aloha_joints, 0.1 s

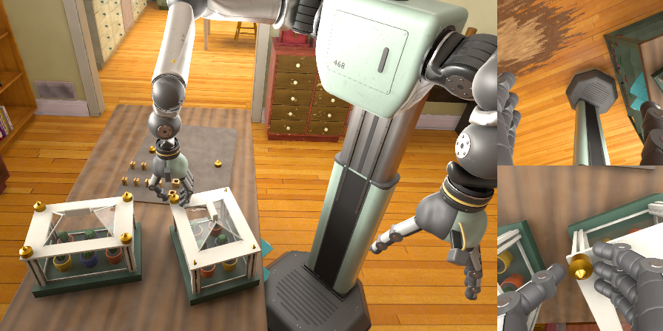R joints 100 28 -126 86 -59 12 5, 574 -203 168, -2 1 -100, -80 59 2, 29, tips 0 -25 144, 23 22 146, 0 22 147, -23 22 146. L joints 145 60 -140 116 -80 22 -110, 448 383 377, -1 0 -100, 40 -92 0, 126, tips 0 76 145, 23 -74 147, 0 -74 147, -23 -74 147. Torso joints 924. Base. Camera 931 440 847, -56 -56 -61, -74 67 6
[2.530, 1.052, -2.451, 2.023, -1.393, 0.379, -1.921, 1.00, 0.000, 0.076, 0.145, 0.023, -0.074, 0.147, 0.000, -0.074, 0.147, -0.023, -0.074, 0.147, 1.746, 0.484, -2.204, 1.508, -1.027, 0.206, 0.092, 0.23, 0.000, -0.025, 0.144, 0.023, 0.022, 0.146, 0.000, 0.022, 0.147, -0.023, 0.022, 0.146, 0.924, 0.000, 0.000, 0.000]

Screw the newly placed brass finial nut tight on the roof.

[2.530, 1.052, -2.450, 2.024, -1.392, 0.379, -1.921, 1.00, 0.000, 0.076, 0.145, 0.023, -0.074, 0.147, 0.000, -0.074, 0.147, -0.023, -0.074, 0.147, 1.741, 0.489, -2.201, 1.501, -1.026, 0.212, 0.021, 0.12, 0.000, -0.016, 0.144, 0.023, 0.018, 0.146, 0.000, 0.017, 0.147, -0.023, 0.018, 0.146, 0.924, 0.000, 0.000, 0.000]
